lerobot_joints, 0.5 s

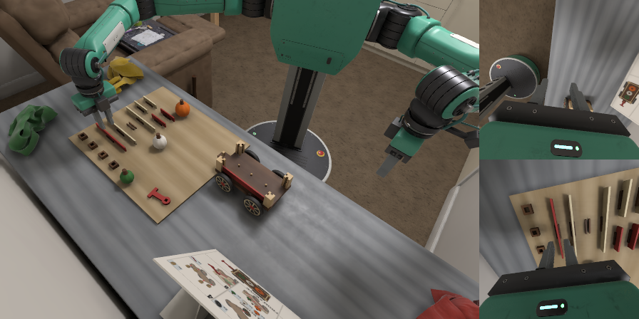R joints 87 62 -87 74 -91 89 -57, 647 -531 85, 0 1 -100, -93 36 0, 20. L joints 96 46 -80 93 95 -103 -63, 619 264 230, 1 -2 -100, 93 -37 1, 46. Torso joints 553. Camera 1125 46 724, -61 -17 -78, -34 94 6
{"right_j1.pos": 86.6, "right_j2.pos": 61.7, "right_j3.pos": -87.4, "right_j4.pos": 74.2, "right_j5.pos": -91.0, "right_j6.pos": 88.7, "right_j7.pos": -56.7, "right_grip.pos": 18, "left_j1.pos": 96.1, "left_j2.pos": 45.9, "left_j3.pos": -79.8, "left_j4.pos": 93.3, "left_j5.pos": 95.5, "left_j6.pos": -103.0, "left_j7.pos": -63.2, "left_grip.pos": 41, "t1.pos": 553.4}

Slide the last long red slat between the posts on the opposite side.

{"right_j1.pos": 84.1, "right_j2.pos": 61.8, "right_j3.pos": -87.8, "right_j4.pos": 73.3, "right_j5.pos": -91.6, "right_j6.pos": 85.8, "right_j7.pos": -57.5, "right_grip.pos": 18, "left_j1.pos": 96.1, "left_j2.pos": 45.9, "left_j3.pos": -79.8, "left_j4.pos": 93.3, "left_j5.pos": 95.5, "left_j6.pos": -103.0, "left_j7.pos": -63.1, "left_grip.pos": 41, "t1.pos": 553.5}
